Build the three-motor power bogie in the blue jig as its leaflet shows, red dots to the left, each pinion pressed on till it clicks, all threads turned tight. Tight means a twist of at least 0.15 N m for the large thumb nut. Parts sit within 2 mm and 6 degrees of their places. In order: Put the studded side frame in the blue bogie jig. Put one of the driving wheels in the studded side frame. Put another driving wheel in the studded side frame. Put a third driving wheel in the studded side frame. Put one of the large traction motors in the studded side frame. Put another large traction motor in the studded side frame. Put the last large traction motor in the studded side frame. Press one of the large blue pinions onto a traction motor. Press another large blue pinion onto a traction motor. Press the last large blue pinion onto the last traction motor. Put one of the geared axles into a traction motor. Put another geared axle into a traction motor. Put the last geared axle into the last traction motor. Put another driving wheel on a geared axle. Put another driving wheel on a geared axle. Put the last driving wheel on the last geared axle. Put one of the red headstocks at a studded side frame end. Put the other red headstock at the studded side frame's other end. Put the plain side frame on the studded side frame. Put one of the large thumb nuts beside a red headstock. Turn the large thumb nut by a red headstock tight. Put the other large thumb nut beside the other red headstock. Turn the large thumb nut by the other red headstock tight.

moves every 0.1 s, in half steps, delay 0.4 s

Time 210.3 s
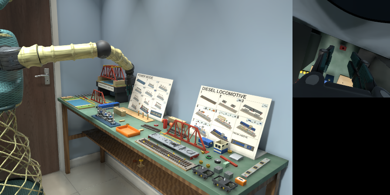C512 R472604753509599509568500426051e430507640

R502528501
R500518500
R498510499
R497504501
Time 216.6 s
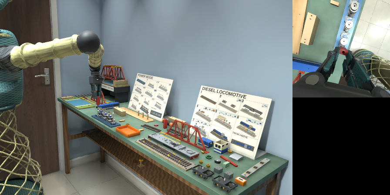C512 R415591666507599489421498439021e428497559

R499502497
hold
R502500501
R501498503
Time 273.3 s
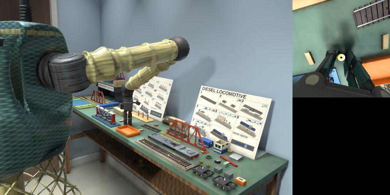C512 R474623618500600500514500401027e538501539

hold
hold
R500484500
R500462500
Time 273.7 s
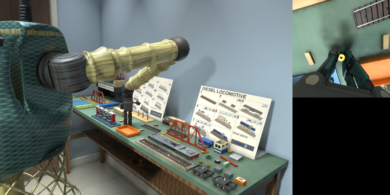C512 R474623618500600500514500401018e538501539

R498428499
R497400501
R497384501
R494384503498498499500
R478402518498492499500
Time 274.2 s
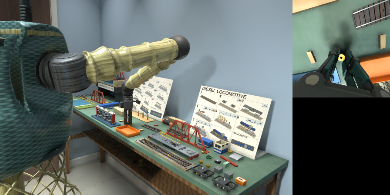C512 R474615618500600501514501401018e539496536

R458430533498482499500
R431462552498460499500
R410486568500442500500
R402498575500430500500
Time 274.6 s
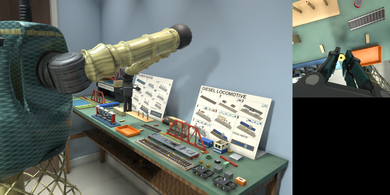C512 R473593619500600501515501401018e537483532

R401500577500422500500
R402500575502420501500
R402502575502420501500
R402502575502422501500
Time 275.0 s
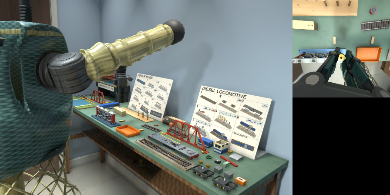C512 R454586633501600499554499416018e526484547

R404500574502428501500
R418504563502442501500
R433508552503456499500
R459516532503476499500
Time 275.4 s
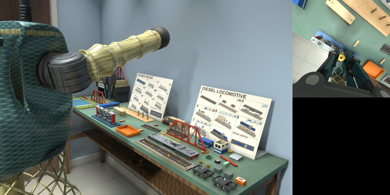C512 R432586650500600499592500461018e510492565

R481524517502492501500
R494530506
R502530501
R501528498
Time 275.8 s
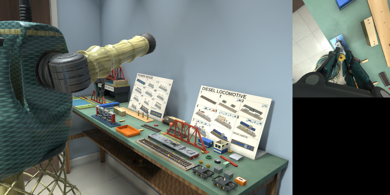C512 R418587660500600499600500493018e496498575

R500524500
R500514500
hold
hold
